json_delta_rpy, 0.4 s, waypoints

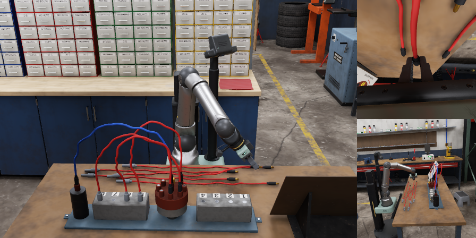R 412 306 76, -2 60 -80, -99 -13 -7, 13. Base. Camera 1818 38 917, -91 -4 -41, -3 100 -2

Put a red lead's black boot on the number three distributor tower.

{"arm": {"position": {"x": 52.3, "y": -97.7, "z": 42.0}, "rotation": {"roll": -20.7, "pitch": -4.0, "yaw": 22.8}, "grip": 0.00}, "base": {"forward": -0.1, "left": 0.1, "turn_left": 0.0}}
